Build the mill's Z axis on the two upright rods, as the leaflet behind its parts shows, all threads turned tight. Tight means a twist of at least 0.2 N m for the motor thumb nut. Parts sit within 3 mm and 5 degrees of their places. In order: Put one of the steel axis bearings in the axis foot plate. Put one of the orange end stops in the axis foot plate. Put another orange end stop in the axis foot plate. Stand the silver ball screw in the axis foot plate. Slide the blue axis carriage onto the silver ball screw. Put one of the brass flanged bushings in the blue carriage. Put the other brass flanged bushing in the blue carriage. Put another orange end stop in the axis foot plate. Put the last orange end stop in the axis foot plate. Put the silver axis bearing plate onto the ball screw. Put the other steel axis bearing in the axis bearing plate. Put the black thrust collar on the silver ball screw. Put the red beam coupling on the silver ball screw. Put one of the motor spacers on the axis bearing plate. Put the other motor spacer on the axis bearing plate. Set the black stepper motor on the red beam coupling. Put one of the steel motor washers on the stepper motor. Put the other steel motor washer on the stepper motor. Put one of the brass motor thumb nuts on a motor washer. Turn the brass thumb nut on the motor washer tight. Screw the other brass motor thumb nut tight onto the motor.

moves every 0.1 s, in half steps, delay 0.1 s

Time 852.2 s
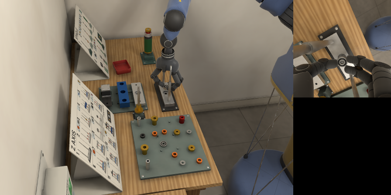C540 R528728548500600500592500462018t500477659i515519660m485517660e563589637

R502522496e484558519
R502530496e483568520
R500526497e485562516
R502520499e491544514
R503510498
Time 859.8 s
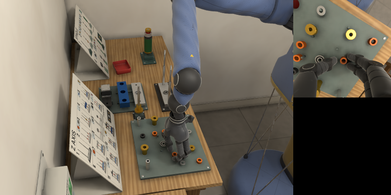C540 R533735450499600500557501417028t500474677i515524678m485524678e543610552

R502502499t500504500i500497500m500497500
Rt500505500i500496500m500496500
Ri500496500m500496500
Rt500505500i500496500m500496500
Rt500505500i500496500m500496500
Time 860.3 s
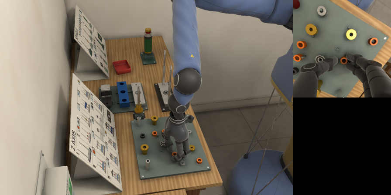C540 R533735450499600501556501417021t500477677i515520678m485520678e543610552

Rt500506499i500496500m500496500
Rt500506499i500496500m500496500
Rt500505500i500496500m500496500
Rt500505500i500496500m500496500
Rt500501500i500499500m500499500
Rt500504498i500498499m500498499
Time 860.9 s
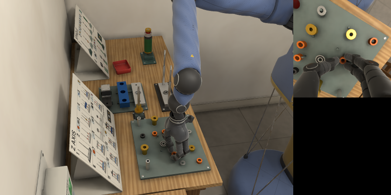C540 R533735450499600500556501417012t500481677i515515678m485515678e543610552

Rt500508497i500495498m500495498
Rt500510496i500494497m500493497
hold
Rt500509497i500494498
Rt500509497
hold
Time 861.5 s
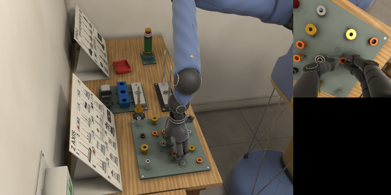C540 R533735450499600500556501417010t500482676i515514677m485515678e543610552

R503498498
R503486498
R501470502
R501450514499506498500
R501440532499512498500e503468538
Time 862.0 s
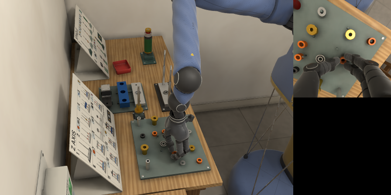C540 R533731451499600500556500417010t500483676i515514678m485515678e543607554

R501430554500522500500
R498422571502528499500e508454574
R498420581502530499500e519430576
R497418580502532499500e525426574
R498418578502532499500e523444578
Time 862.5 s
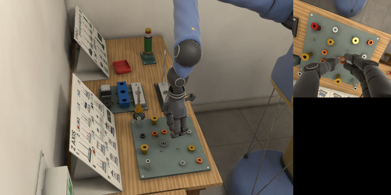C540 R532712468499600499536500407010t500483676i515514678m485515678e547591574

R500422577502532499500e529442576
R497420580502532499500e538430571
R498418578502530499500e538440574
R498418578502530499500e536454575
R497420580502532499500e547438570
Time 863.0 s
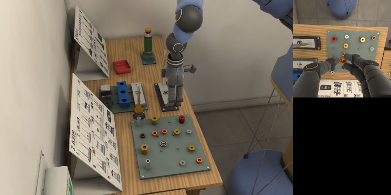C540 R531692489499600499508499400010t500483676i515514678m485515678e556575595

R498426584502532499500e550442570
R498430588502534499500e544462577
R497448597502534499500e539482583
R495462601502534499500e548470579
R496482602502534499500e546478575
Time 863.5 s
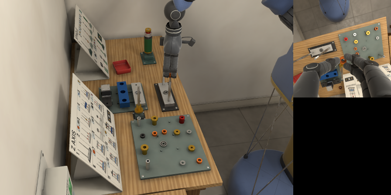C540 R529675513499600499478499403010t500483676i515514678m485515678e569564617

R498492594502532499500e533498575
R500502570502522499500e519514558
R501504544503514500500e509512536
R502504519e501508514
Re498504504
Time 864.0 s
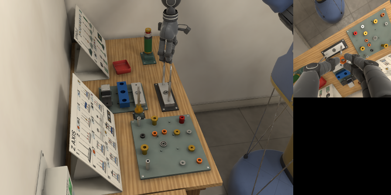C540 R528674533500600500457500410010t500483676i515514678m485515678e575564630

hold
hold
R509502496502500499500
R517508492503500498500
R520514490505500496500
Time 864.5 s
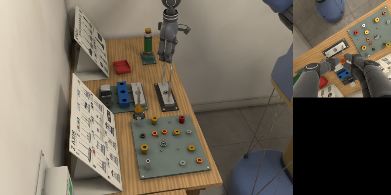C540 R529675533500600501457501410010t500483676i515514678m485515678e574564629

R518518491
R512524493
R505530496
R502548499498500501500e484526505
R503566500497500502500e479536508
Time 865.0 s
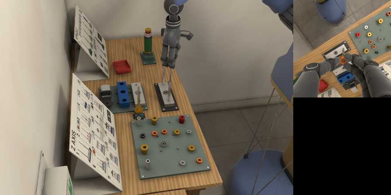C540 R532682532502600503457503410010t500483676i515514678m485515678e571568627

R503576500497500502500e474546512
R503576500497500502500e474548512
R503562500
R504542499
R503530498499500506500
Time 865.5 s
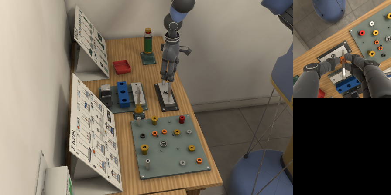C540 R531701532500600501457501410010t500483676i515514678m485515678e565577628

R504524499500500510500
R504518499501500522500
R507510500501500532500e506492501
R509506498501500539500
R509506498501500539500
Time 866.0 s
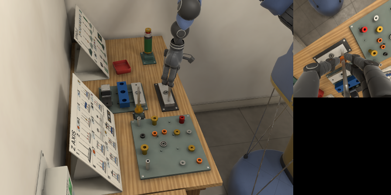C540 R532707532483599501458493410009t500483676i515515678m485514677e565577628

R508510497501500539500t500506497m500497499
R506512498502500533500t500505498m500500501
R503524498501500522500i500493498
R502540499500502510500t500506498e479522478
R500558500t500508497i500492497m500497499e473534480
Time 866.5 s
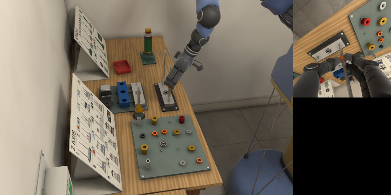C540 R533711532457590501461483409007t500484676i515514678m485512677e562578622

R500568500501500502500
R500570500
R500562500i500493498e468568501
R500544500e475566513
R500526500t500506498i500494498m500499499e483554518
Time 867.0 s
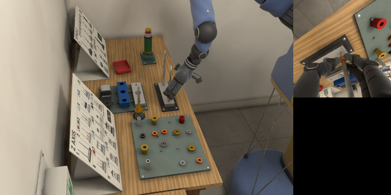C540 R533727532456590501461482410006t500484676i515514677m485511677e554591619

R500510500t500502499i500498499m500500499e492530516
R500504500t500499500i500501500m500501500e497516510
Rt500497500i500502500m500502500e499508506
Rt500496500i500503500m500503500
Rt500496500i500503500m500505500
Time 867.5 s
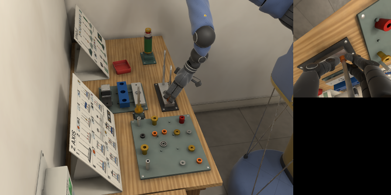C540 R532730532456590501461482410011t500481676i515517678m485513677e553594620

Rt500493501i500506500m500509501
Rt500492501i500506500m500508501
Rt500492501m500506501
Rt500493501i500502500
Rt500494501
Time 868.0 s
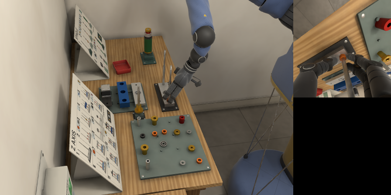C540 R532730532456590501461482410026t500474676i515524678m485522678e553594620

Ri500499500
Rm500501500
hold
Rt500496502
R504498499
R512492493
R526486485
R541476472t500500501
R549468456500500497500t500503499i500501500m500501500
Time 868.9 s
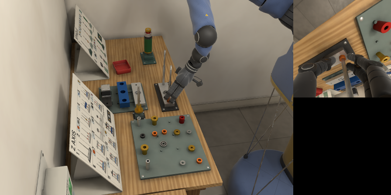C540 R536728530456590501461482410031t500470678i515523678m485523678e553591616

R543472431501498492500t500504499e492474436
R531478407500496487500e488482427
R521482394500494483500e486494428
R519484391500494483500e486498428
R521486390500494483500e486502428
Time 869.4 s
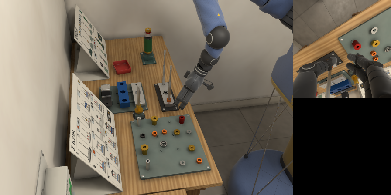C540 R545722509465594501462487408028t500473677i515524678m485524678e550586595

R521488387500494483500e487508425
R521492387500494483500e487512425
R519494388498494484500e490514426
R518498390498496484500e490520423
R519502391500496483500e490526420
